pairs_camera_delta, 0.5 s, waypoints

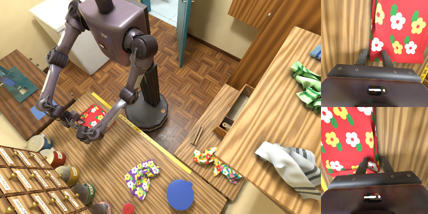R -578 125 1084, 21 46 86, -59 76 -27, 42. L -451 204 1043, -7 28 96, 59 -76 27, 43. Base. Camera 1879, -4 -41 -91

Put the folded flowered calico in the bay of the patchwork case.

R: position x=+0 y=+3 z=+5 | L: position x=+0 y=+3 z=+6 | base forward=+0 left=+0 turn_left=+0.0
